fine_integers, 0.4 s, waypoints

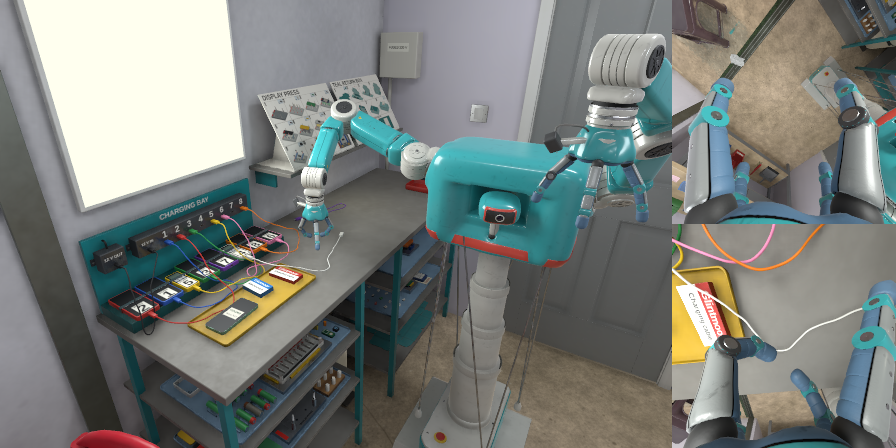R 256 -536 109, -2 -2 -100, -63 77 -1, 25, tips 0 -19 111, 96 0 108, 0 19 111, -94 0 111. L 537 219 488, 0 -1 -100, 0 -100 1, 126, tips 0 73 123, 73 0 123, 0 -73 123, -73 0 123. Base. Camera 1256 223 741, -75 -51 -42, -55 83 -2
25567,-53563,10869,10479,-29365,257,2527,0,-1924,11147,9648,0,10833,0,1944,11094,-9385,0,11068,53708,21898,48761,31364,19,35,12610,0,7269,12314,7279,0,12309,0,-7272,12312,-7276,0,12310,0,0,0

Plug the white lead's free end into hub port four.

18933,-49903,10360,5024,-30993,31,2611,0,-1917,11144,9638,0,10842,0,1990,11080,-9720,0,10739,53711,21894,48766,31359,17,48,12610,0,7273,12312,7281,0,12307,0,-7279,12309,-7280,0,12308,0,-2,5
